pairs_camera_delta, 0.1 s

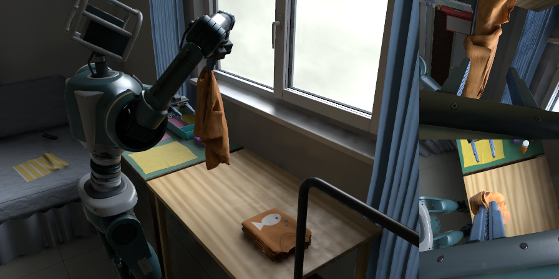R 1 -272 1404, -23 58 78, 86 -27 44, 3. L -105 -116 1694, 54 51 -67, 84 -27 48, 56. Base. Camera 1674, -5 -90 -42

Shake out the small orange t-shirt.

R: position x=+0 y=+0 z=+0 grip=-2 | L: position x=+0 y=+0 z=+0 | base forward=+0 left=+0 turn_left=+0.0
